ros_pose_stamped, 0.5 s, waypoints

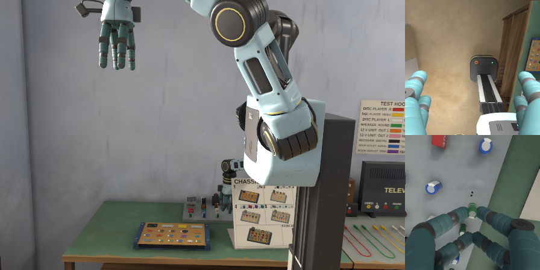R 103 -622 65, 5 1 -100, -23 97 0, 7, tips 19 -11 130, 19 12 130, -19 5 128, -19 -5 128. L 460 180 730, 0 0 -100, 0 -100 0, 112, tips 19 66 131, 19 -66 131, -19 -66 131, -19 66 131. Base. Camera 296 959 702, -4 -99 -17, -100 3 3
right_pose: {position: {x: 0.1027, y: -0.6220, z: 0.0648}, orientation: {x: -0.118, y: 0.993, z: 0.002, w: 0.025}}
right_gripper: {position: 0.0066}
right_thumb: {thumb_x: 0.0186, thumb_y: -0.0113, thumb_z: 0.1298}
right_index: {index_x: 0.0186, index_y: 0.0115, index_z: 0.1302}
right_middle: {middle_x: -0.0186, middle_y: 0.0054, middle_z: 0.1276}
right_ring: {ring_x: -0.0186, ring_y: -0.0054, ring_z: 0.1276}
left_pose: {position: {x: 0.4598, y: 0.1804, z: 0.7298}, orientation: {x: -1.000, y: -0.001, z: 0.001, w: 0.001}}
left_gripper: {position: 0.1117}
left_thumb: {thumb_x: 0.0186, thumb_y: 0.0661, thumb_z: 0.1310}
left_index: {index_x: 0.0186, index_y: -0.0661, index_z: 0.1310}
left_middle: {middle_x: -0.0186, middle_y: -0.0661, middle_z: 0.1310}
left_ring: {ring_x: -0.0186, ring_y: 0.0661, ring_z: 0.1310}
base: {forward: 0.0000, left: 0.0000, turn_left: 0.000}

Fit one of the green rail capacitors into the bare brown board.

right_pose: {position: {x: 0.2293, y: -0.5269, z: 0.1188}, orientation: {x: -0.122, y: 0.992, z: 0.003, w: 0.026}}
right_gripper: {position: 0.0000}
right_thumb: {thumb_x: 0.0186, thumb_y: 0.0016, thumb_z: 0.1239}
right_index: {index_x: 0.0186, index_y: -0.0108, index_z: 0.1183}
right_middle: {middle_x: -0.0186, middle_y: -0.0089, middle_z: 0.1197}
right_ring: {ring_x: -0.0186, ring_y: 0.0095, ring_z: 0.1196}
left_pose: {position: {x: 0.4606, y: 0.1802, z: 0.7295}, orientation: {x: -1.000, y: 0.000, z: 0.000, w: 0.000}}
base: {forward: 0.0002, left: -0.0002, turn_left: 0.001}
